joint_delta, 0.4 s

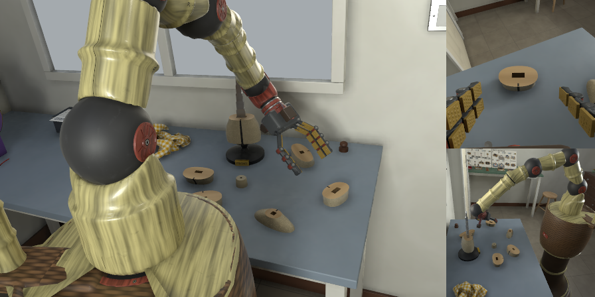R joints 12 35 65 37 138 -74 -41, 555 -289 93, -45 -57 -69, -79 62 1, 114. Torso joints 299. Base. Camera -430 -268 692, 86 20 -48, 16 -98 -11

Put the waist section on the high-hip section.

R520522494493490507507500 B500500500
